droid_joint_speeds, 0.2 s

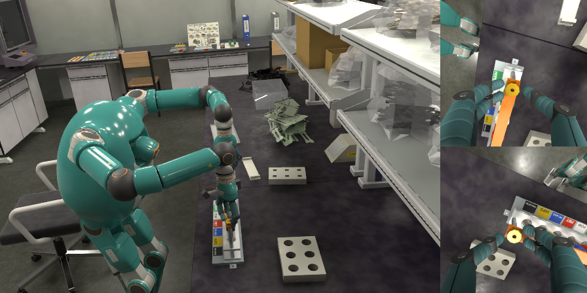R joints 80 65 -55 81 87 -97 -93, 543 -325 972, 0 0 -100, -58 81 0, 30, tips 0 -24 146, 12 23 147, -12 23 147. L joints 97 36 -69 89 -89 93 95, 476 23 973, 0 0 -100, 92 38 0, 30, tips 0 24 146, 12 -24 147, -12 -23 147. Torso joints 470. Base. Camera 764 -1328 1702, -20 89 -42, 98 19 -8

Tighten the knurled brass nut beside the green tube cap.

[0.00, 0.00, 0.00, 0.00, 0.00, -0.01, -0.07, 0.76, 0.000, 0.000, 0.000, 0.000, 0.000, 0.000, 0.000, 0.000, 0.000, -0.01, 0.03, -0.01, 0.05, 0.00, -0.02, 2.06, 0.76, 0.000, 0.000, 0.000, 0.000, 0.000, 0.000, 0.000, 0.000, 0.000, 0.000, 0.000, 0.000, 0.00]
